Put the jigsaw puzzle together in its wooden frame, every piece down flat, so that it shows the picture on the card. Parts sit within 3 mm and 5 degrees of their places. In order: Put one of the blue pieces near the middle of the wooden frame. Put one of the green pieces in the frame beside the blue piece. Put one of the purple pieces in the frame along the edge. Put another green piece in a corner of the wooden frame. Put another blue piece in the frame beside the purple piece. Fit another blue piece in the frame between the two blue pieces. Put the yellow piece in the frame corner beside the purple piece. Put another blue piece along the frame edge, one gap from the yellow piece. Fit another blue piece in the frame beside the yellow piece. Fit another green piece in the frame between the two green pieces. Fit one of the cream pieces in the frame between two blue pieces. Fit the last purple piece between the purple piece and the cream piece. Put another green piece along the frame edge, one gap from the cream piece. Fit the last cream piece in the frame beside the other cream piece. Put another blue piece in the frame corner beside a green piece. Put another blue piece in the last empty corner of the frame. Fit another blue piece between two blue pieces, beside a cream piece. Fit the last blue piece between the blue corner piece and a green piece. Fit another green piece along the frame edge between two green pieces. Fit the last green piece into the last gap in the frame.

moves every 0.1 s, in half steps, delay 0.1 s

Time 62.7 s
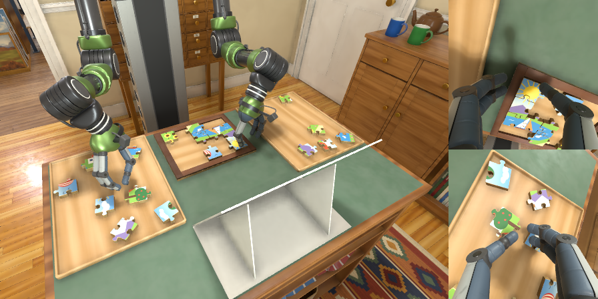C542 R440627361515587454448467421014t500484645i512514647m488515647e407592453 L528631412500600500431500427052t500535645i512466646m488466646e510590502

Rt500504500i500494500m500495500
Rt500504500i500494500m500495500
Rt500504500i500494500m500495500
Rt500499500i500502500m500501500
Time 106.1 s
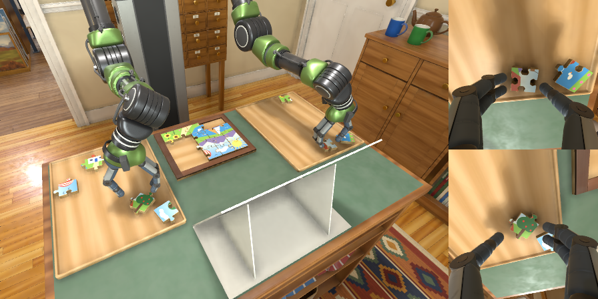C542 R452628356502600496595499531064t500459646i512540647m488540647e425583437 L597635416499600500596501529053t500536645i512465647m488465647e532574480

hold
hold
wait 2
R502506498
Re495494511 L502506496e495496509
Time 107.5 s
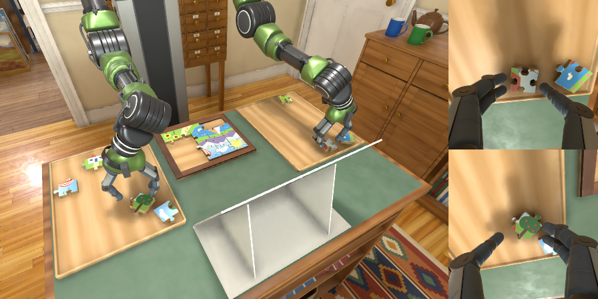C542 R452629355500600500594500535064t500459646i512540647m488540647e426568434 L597635416499600500596501529053t500536645i512465647m488465647e534559478

Re495488511
hold
hold
hold
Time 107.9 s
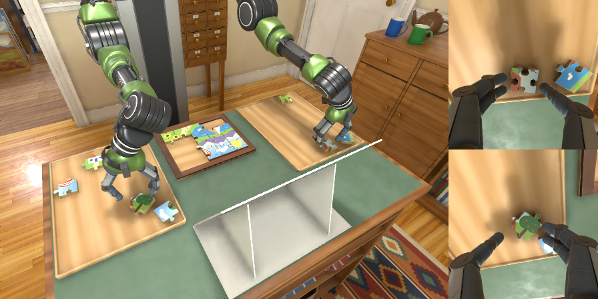C542 R452629355500600500594500535064t500459646i512540647m488540647e426566434 L597635416499600500596501529053t500536645i512465647m488465647e534556477

R500504498498518498500
R500508500496540496500
R500516500491566493500
R500522498489584491500
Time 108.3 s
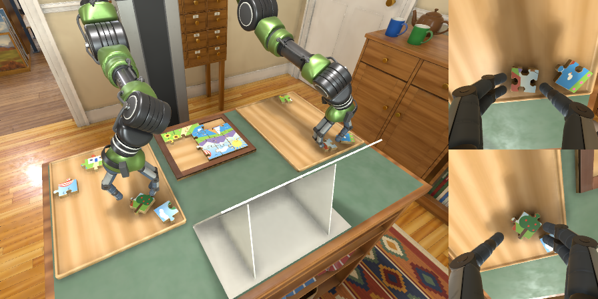C542 R451629355501600498597499526064t500459646i512540647m488540647e427566433 L597635416499600500596501529053t500536645i512465647m488465647e534556477

R500524496491590491500 L502504496
R500524498495584490500
R500522496506558497500
R502518496514530502500
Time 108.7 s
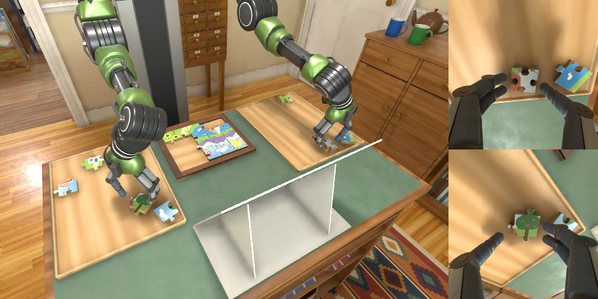C542 R451632355504599491596494474064t500459646i512540647m488540647e427563429 L597635416499600500596501529053t500536645i512465647m488465647e534556477

R501514494517512506500
R504512496513504505500
hold
R502506496504500502500
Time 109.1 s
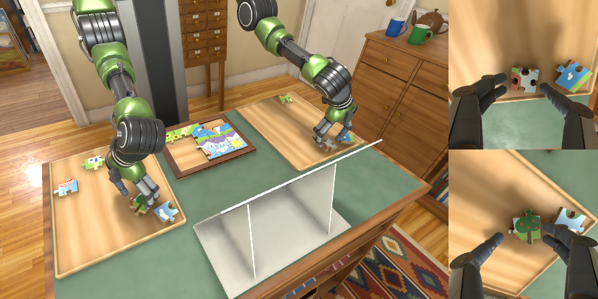C542 R451635355501600498592498460064t500459646i512540647m488540647e430557421 L597635416499600500596501529053t500536645i512465647m488465647e534556477

hold
hold
hold
hold
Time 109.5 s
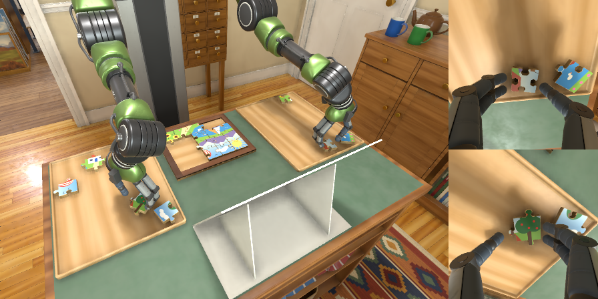C542 R451635355500600500592500460064t500459646i512540647m488540647e431555420 L597635416499600500596501529053t500536645i512465647m488465647e534556477

hold
hold
R501506494
hold
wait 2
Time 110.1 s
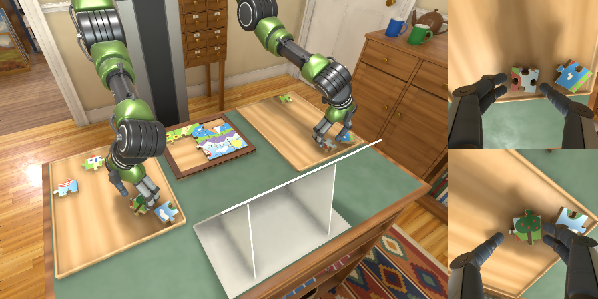C542 R451635355500600500592500460064t500459646i512540647m488540647e431555419 L597635416499600500596501529053t500536645i512465647m488465647e534556477

R504510498
R506516497498500498500
R506522497
R504524498
R504520496
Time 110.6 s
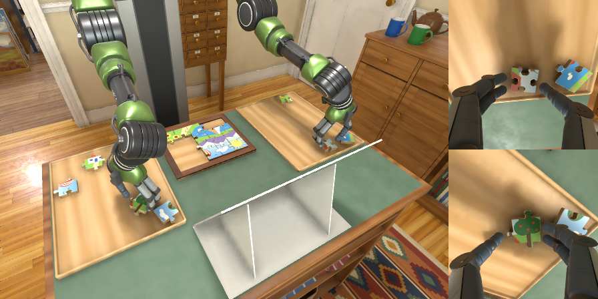C542 R452637355501600499592499460064t500459646i512540647m488540647e431555420 L597635416499600500596501529053t500536645i512465647m488465647e534556477

R504516496t500504500i500496500m500496500
Rt500505500i500495500m500495500
Rt500505500i500495500m500495500
Rt500505500i500495500m500495500
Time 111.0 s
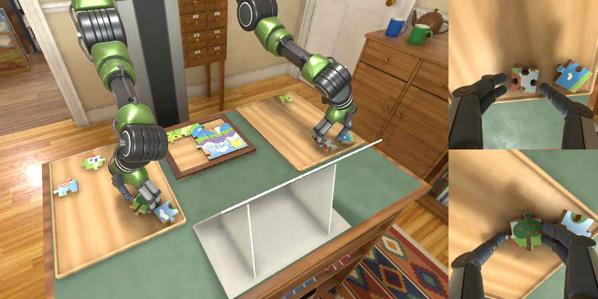C542 R452639355501600499592499460056t500462646i512536647m488536647e431554419 L597635416499600500596501529053t500536645i512465647m488465647e534556477

Rt500502500i500499500m500499500
Rt500505499i500497499m500497499
Rt500506499i500496499m500496499
Ri500495499m500495499
Rt500506499
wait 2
R502498496
R502488496 L504504496
R502476496498500500500
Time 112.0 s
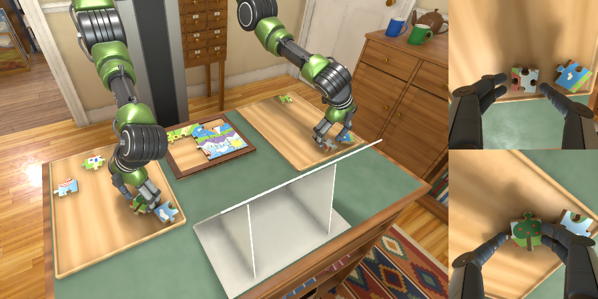C542 R452637355501600499592498460055t500463645i512536646m488536646e431555419 L597635416499600500596501529053t500536645i512465647m488465647e534556477

R502472496496500498500
R502478500491502495500
R502488502485506494500
R505492510477512488500
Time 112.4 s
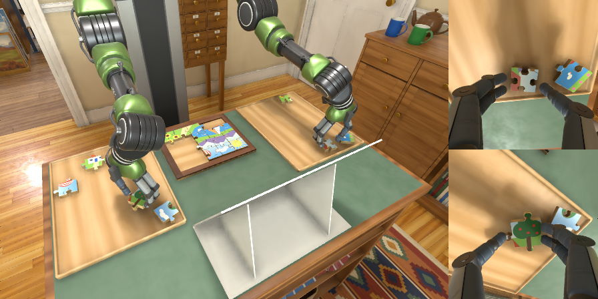C542 R452633355503600494591494459055t500463645i512536646m488536646e428560425 L597635416499600500596501529053t500536645i512465647m488465647e534556477

R508490515468520483500
R511486529463534476500
R514482539464548468500
R522484554471566457500
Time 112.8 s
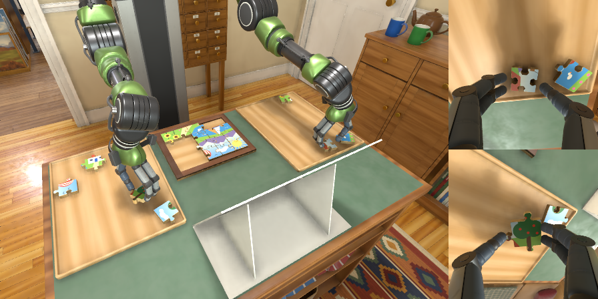C542 R454630359513595471580473446055t500463645i512536646m488536646e421570440 L597635416499600500596501529053t500536645i512465647m488465647e534556477

R529488567484582447500
R534496575504592447500
R536502577523596449500
R536508575536596458500
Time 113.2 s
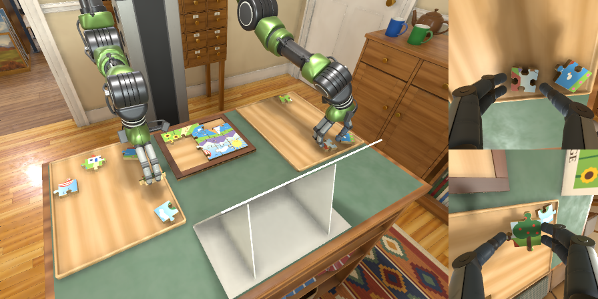C542 R459627370521588458538453420055t500463645i512536646m488536646e415576452 L597635416499600500596501529053t500536645i512465647m488465647e534556477

R536512573545594467500
R536514569550592477500
R536518569553592484500
R535520567551594492500
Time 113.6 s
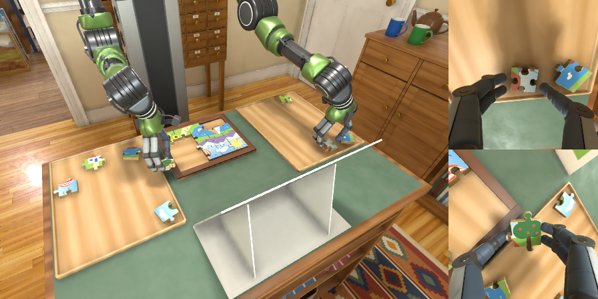C542 R465629384517594470477474406055t500463645i512536646m488536646e412577458 L597635416499600500596501529053t500536645i512465647m488465647e534556477

R535520567546594499500
R533518563539588506500
R530518557533580508500
R525516544525564509500
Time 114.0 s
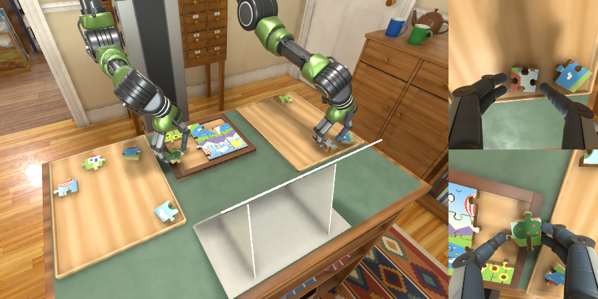C542 R471632397505599490429497430055t500463645i512536646m488536646e411578461 L597635416499600500596501529053t500536645i512465647m488465647e534556477

R517516530517546508500
R510512515509526505500
hold
hold
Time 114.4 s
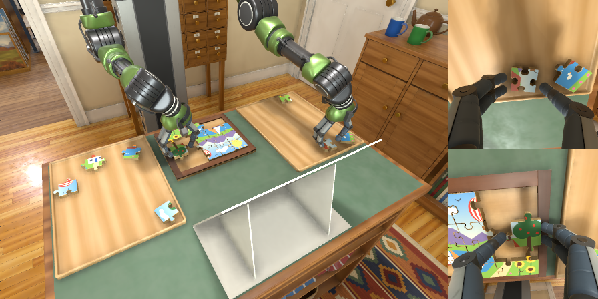C542 R473634402499600499413499451055t500463645i512536646m488536646e411578463 L597635416499600500596501529053t500536645i512465647m488465647e534556477

R500504498
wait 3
R500504498
R498502500 L501506494
hold
hold
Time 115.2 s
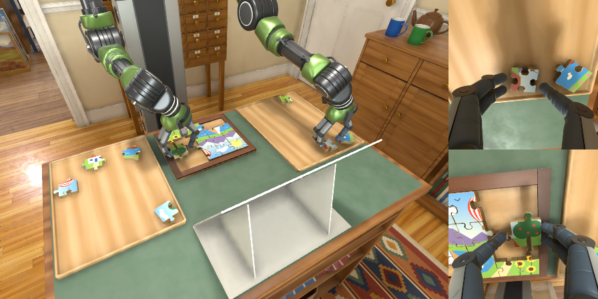C542 R473634403499600499412499452055t500463645i512536646m488536646e411578464 L597635416499600500596501529053t500536645i512465647m488465647e534556477

hold
R504510496 L504512498
R504514496 L504518498
R504516496 L504522498
R502514498 L502524496t500497500i500504500m500503500
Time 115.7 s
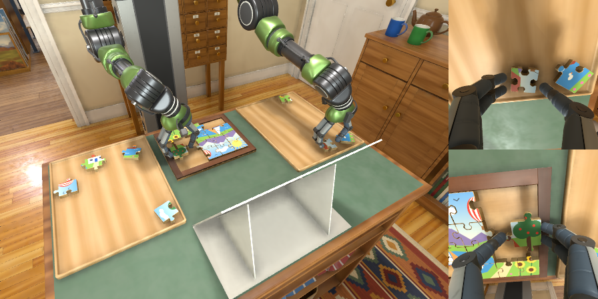C542 R473635402499600499412499452055t500463645i512536646m488536646e411578463 L597636416499600500596501529053t500536645i512465647m488465647e535555476

R502510498 L502522496i500502500m500502500
R502508498t500504500i500496500m500496500 L502518496500500498500i500503500m500503500
Rt500501500i500499500m500499500 Lt500495500i500505500m500505500
Rt500499500i500501500m500501500 Lt500495500m500505500
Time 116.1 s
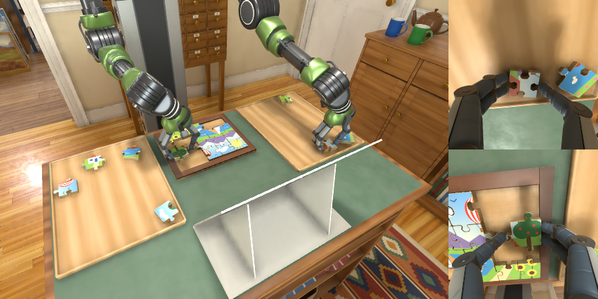C542 R474636402499600499413499452056t500463646i512536647m488536647e411578463 L597639416500600500596500529048t500533645i512468647m488468647e535554476

R500504498t500498500i500502500m500502500 Lt500495500i500505500m500505500
Rt500497500i500504500m500504500 Lt500501500i500501500m500501500
Rt500497500 Lt500497499i500503499m500502499
Lt500494499i500504499m500504499
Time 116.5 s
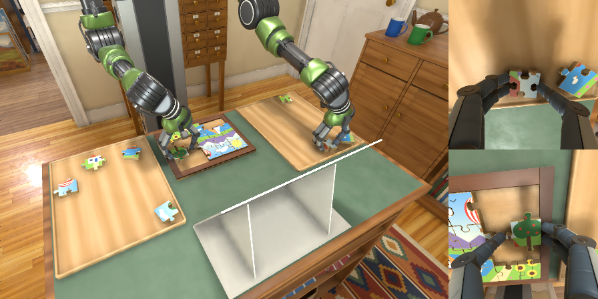C542 R473636402499600499413499452061t500461646i512539647m488539647e411578463 L597639416500600499596500529043t500531646i512471647m488471647e535554476

hold
Rt500499500 Lt500494499i500504499
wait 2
R502492498 L504496496
R501480494500504500500t500499500i500501500m500501500 L504488496
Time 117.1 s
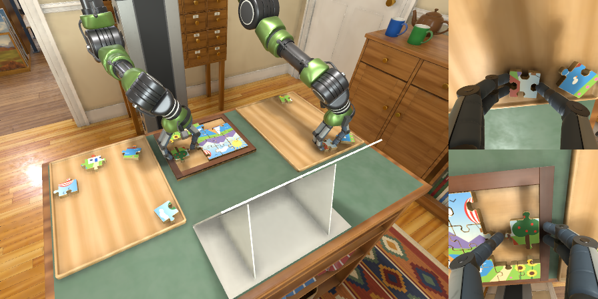C542 R473636402499600499412499452064t500459646i512540647m488540647e411578463 L597639416500600499596500529041t500529645i512471646m488471646e535555476

R499478474500518500500 L502476496
R498482448500534500500 L498472496
R496490412500558500500 L483476494502506500500
R495496384500578500500 L463484492502514500500
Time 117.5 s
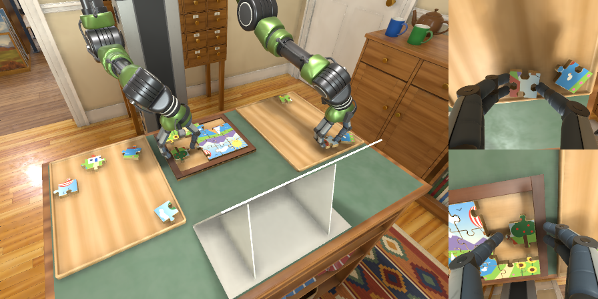C542 R473632397499600499407499464065t500458646i512541647m488541647e412578460 L596634416500600499596500528041t500529645i512471646m488471646e533557478

R496502366500590500500 L422492488502528500500
R495504360500594500500 L388496488500540500500
R495508360498596498500 L362498487500548502500
R495510362498594498500 L354498488500550502500
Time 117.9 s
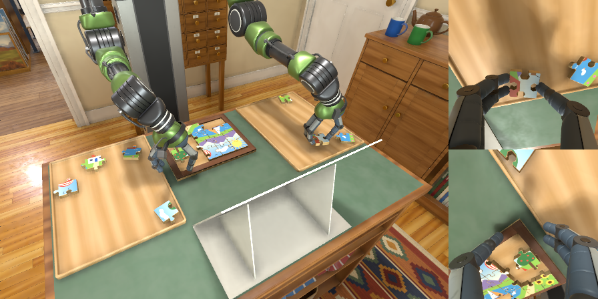C542 R472632374499600501402498518066t500458646i512541647m488541647e416574449 L582632414500600500599500510041t500529645i512471646m488471646e521567487

R496512370498588500500 L352500486502550502500
R497512382498580500500 L352502486502552500500
R500516411498560500500 L352504486500552500500
R500520442496538500500 L352506488500552502500
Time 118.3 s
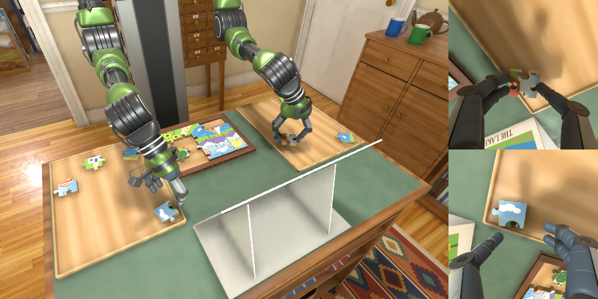C542 R471633354499600502421498561066t500458646i512541647m488541647e421570439 L558631412501600501598499483041t500529645i512471646m488471646e512572494

R501516472496518500500 L350506488500552502500
R501510488498508500500 L350506488500552502500
L350508486502552502500
L352510486502552502500
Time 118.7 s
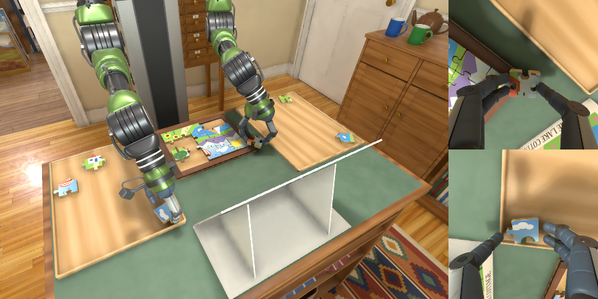C542 R471635347500600501433499574066t500458646i512541647m488541647e423567434 L531631411501600500588499452041t500529645i512471646m488471646e503576502

L353510484500552502500
L354512488500550502500
L362514489500548502500
L376514489502544502500
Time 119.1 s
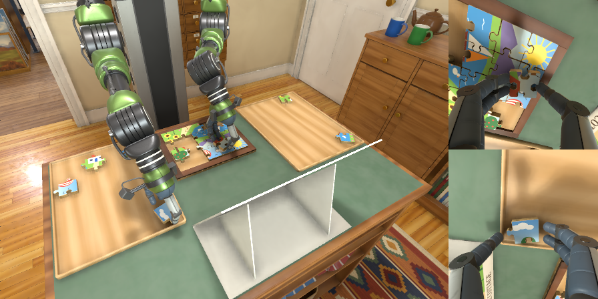C542 R471635347500600501433499574066t500458646i512541647m488541647e423567434 L500632408502600501565499424041t500529645i512471646m488471646e496576505

L402514490500534502500
L431514491500524502500
L463512494
L485508496500506502500
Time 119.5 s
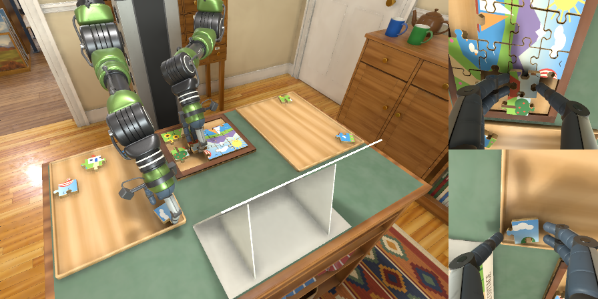C542 R471635347500600501433499574066t500458646i512541647m488541647e423567434 L483634407502600501548500412041t500529645i512471646m488471646e494576504

hold
L502502500500500502500
hold
hold
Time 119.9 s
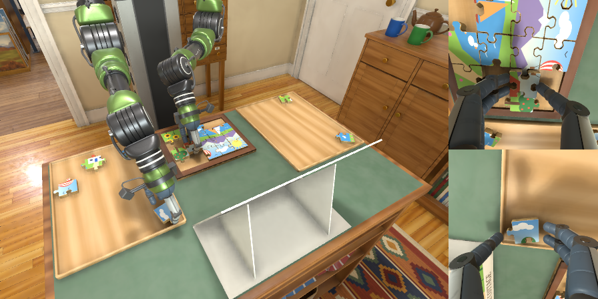C542 R471635347500600501433499574066t500458646i512541647m488541647e423567434 L482634407501600501547500412041t500529645i512471646m488471646e494576504

hold
hold
R504504498
L502502500
hold
R504504498
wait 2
R504508498500498502500
R506510497498498502500
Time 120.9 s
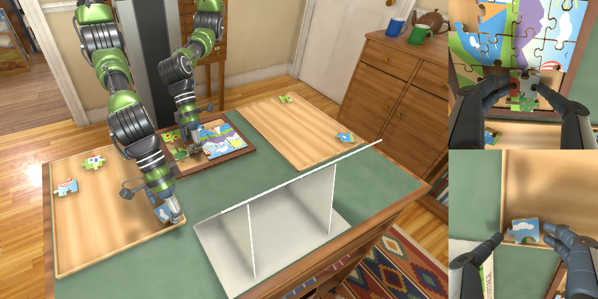C542 R471635347500600501433499574066t500458646i512541647m488541647e423567434 L482634407501600501547501412041t500529645i512471646m488471646e494576504

R506514497
R504516498
R500514500
R496508502
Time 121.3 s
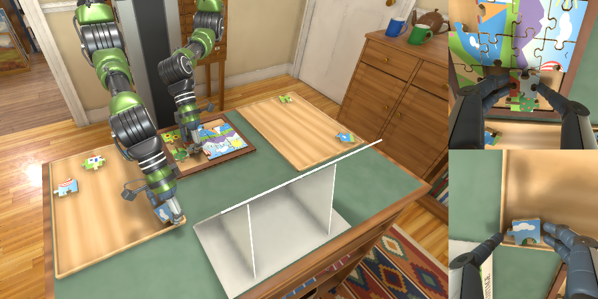C542 R472637347499600500433499574066t500458646i512541647m488541647e423567434 L482634407501600501547501412041t500529645i512471646m488471646e494576504

R493504509
R489504513
R488506515
R487504513
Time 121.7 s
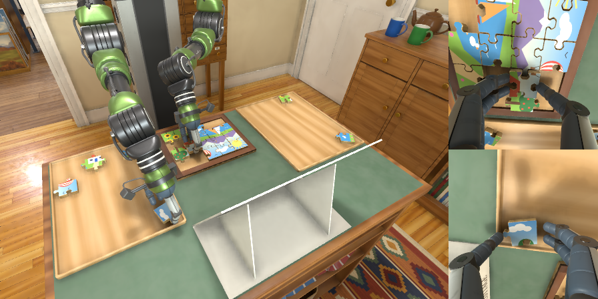C542 R470637349499600500433499574066t500458646i512541647m488541647e422569437 L482634407501600501547501412041t500529645i512471646m488471646e494576504

hold
hold
R505504493
R509504491
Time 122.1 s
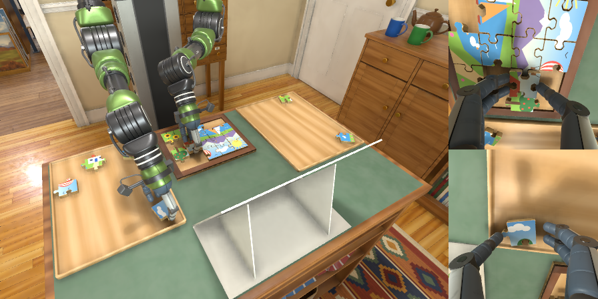C542 R468637350499600500433499574066t500458646i512541647m488541647e421570438 L482634407501600501547501412041t500529645i512471646m488471646e494576504

R509504491
hold
hold
hold
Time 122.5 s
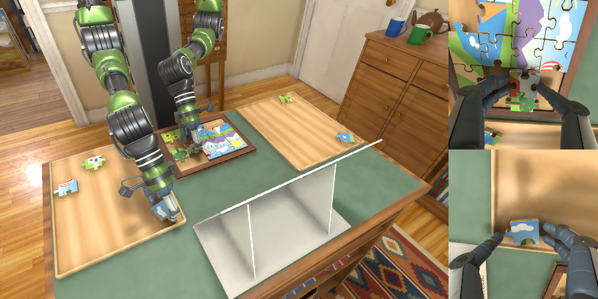C542 R469637349499600500433499574066t500458646i512541647m488541647e421569437 L482634407501600501547501412041t500529645i512471646m488471646e494576504

R504508496 L502504500
R503510494502498500500 L504506498
R503512494 L504508498500498502500
R504512496 L504512498
L502516498
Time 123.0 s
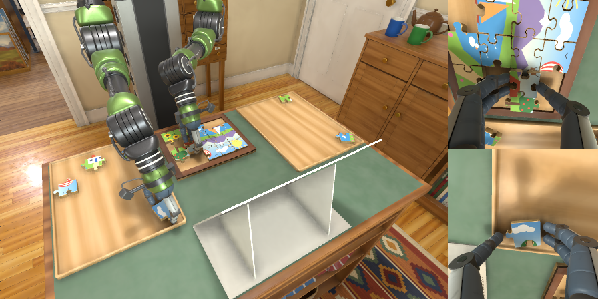C542 R469638349499600501432499573066t500458646i512541647m488541647e422568436 L483635407500600501548501412041t500529645i512471646m488471646e494576504

R504508498 L500520500
L500520498
Rt500499500 L502516498
hold
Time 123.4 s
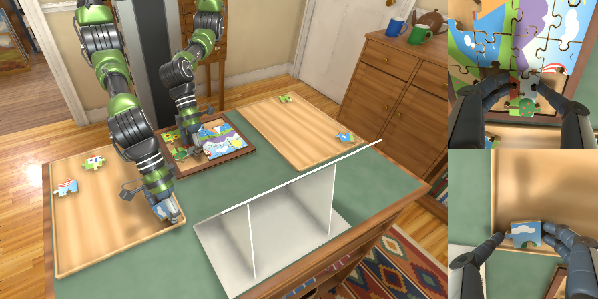C542 R469639349499600501432499573065t500459646i512541647m488541647e422568436 L482637407500600501548501412041t500529645i512471646m488471646e494576504

Rt500498500
R502506498500500500500
hold
hold
Rt500504500i500496500m500496500 Lt500496499i500503499
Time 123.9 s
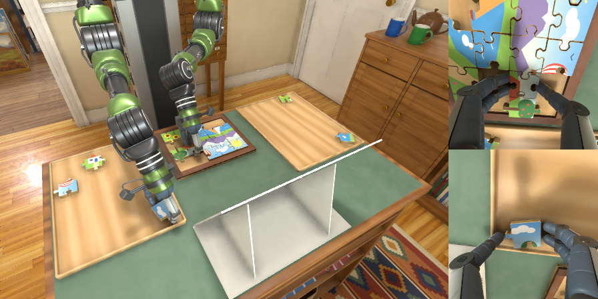C542 R469639349500600500432499573065t500458645i512541647m488541647e422568436 L482638407500600501548501412041t500529645i512471646m488471646e494576504

Rt500505500i500495500m500495500 Lt500499500i500501500m500501500
Ri500495500m500495500 Lt500501500i500499500m500499500
Rt500505500i500495500m500495500 Lt500502500i500498500m500498500
Rt500501500i500495500m500495500 Lt500503500i500497500m500497500
Rt500503500i500498500m500498500 Lt500503500
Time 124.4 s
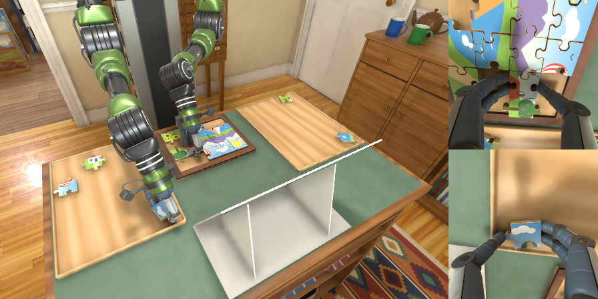C542 R469639349499600501432499573056t500462646i512536647m488536647e422568436 L483638407500600501548501412045t500531645i512469647m488469646e494576504

Rt500506499i500497499m500497499
Rt500507499 Lt500502500m500498500
Rt500507499i500496499m500496499
hold
Ri500495500m500495500 Lt500501500
Lm500499500
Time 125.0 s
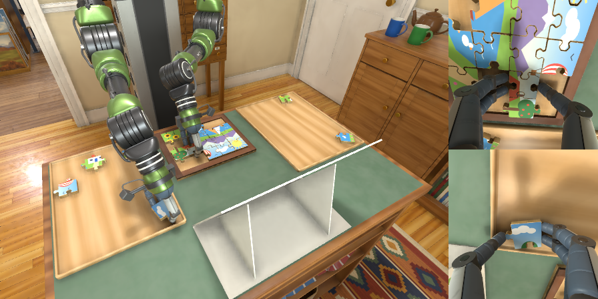C542 R469639349499600501432499573056t500464645i512536646m488536646e422568436 L483638407500600501548501412049t500533645i512467647m488467646e494576504

hold
hold
R504496498 L502496500
R504486498 L502486500
R504474498 L502478498m500501500
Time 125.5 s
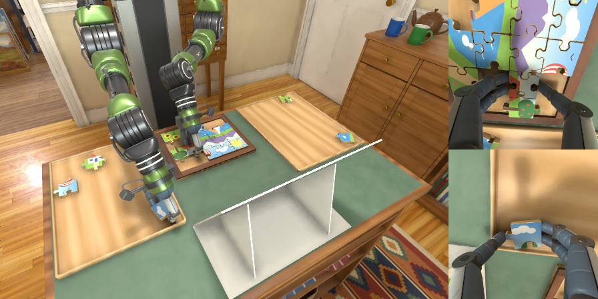C542 R469638349499600501432499573056t500464645i512536647m488536647e422568436 L483637407500600501548501412050t500534645i512467647m488467646e494576504

R502470498 L504478500500498500500t500503500i500497500m500497500
R502476502500496500500 L518482500496480500500
R503488508500492500500 L537490504492458501500i500497500
R506496515500486500500 L561494507484428504500t500502500m500499500
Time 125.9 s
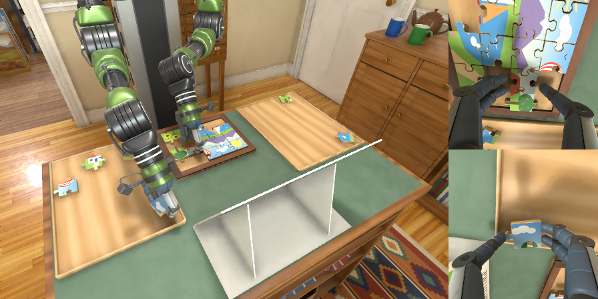C542 R469633349500600500431500572055t500464645i512536647m488536647e421569437 L484633407500600500554500416054t500536645i512465646m488465646e494576505

R508498521500480500500 L580498513481404506500
R511500523500476500500 L594496514477390509500
R511500525500476500500 L596496514475386511500
R509502527502474500500 L598496514475386513500
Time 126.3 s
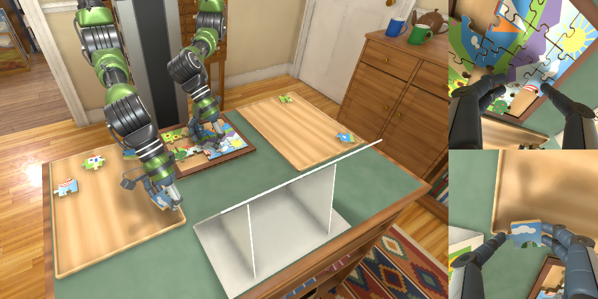C542 R470632352500600500424500565055t500464645i512536647m488536647e420570439 L496632409499599489588496452056t500537645i512464646m488464646e496577507

R509502527502474500500 L596496514475386515500
R509502527502474500500 L596494514476386517500
R509502527500474500500 L596494512474386521500
R509504527500472500500 L596494512472388523500
